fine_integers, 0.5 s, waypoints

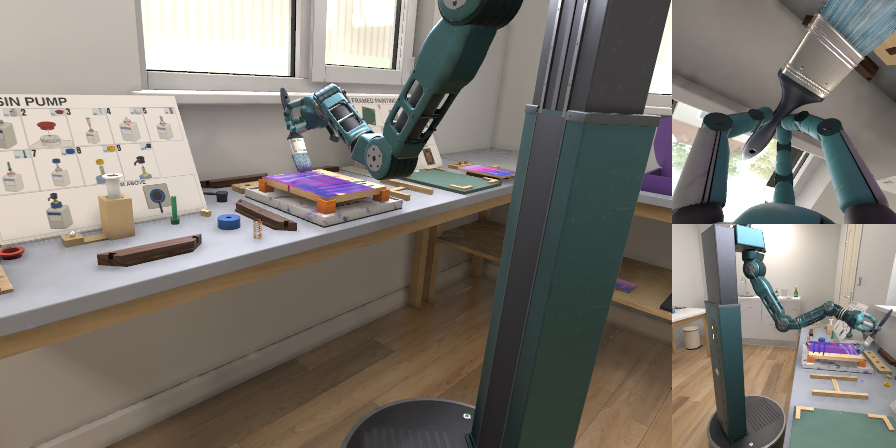R 440 -549 959, 71 -63 -32, 66 75 -1, 7, tips 0 -24 151, 5 3 148, -5 3 149. Base. Camera 291 794 1086, 0 -95 -31, -100 -1 5
43951,-54855,95931,6709,18059,-4980,691,0,-2360,15103,474,274,14834,-535,309,14945,0,0,0

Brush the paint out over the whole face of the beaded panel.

44842,-56679,98187,6666,17996,-5069,2406,0,582,13441,-2243,-1336,12227,2513,-1461,12063,16,0,-8
